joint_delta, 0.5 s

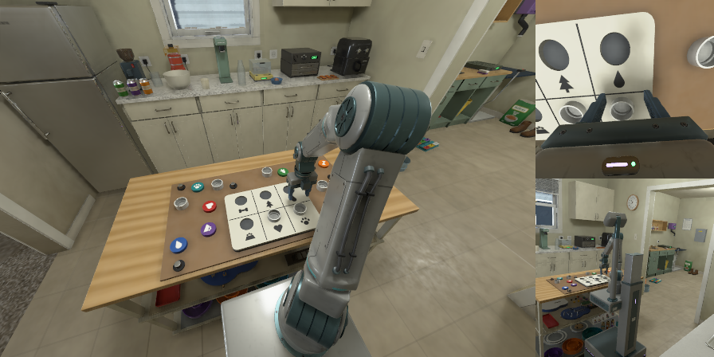R joints 44 20 25 120 -12 43 -10, 443 -156 74, -1 1 -100, -2 -100 -1, 68. Torso joints 415. Base. Camera 2 125 651, 69 -22 -69, -30 -95 0

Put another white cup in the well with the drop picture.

R574637476273461596390500 T499 B500500500
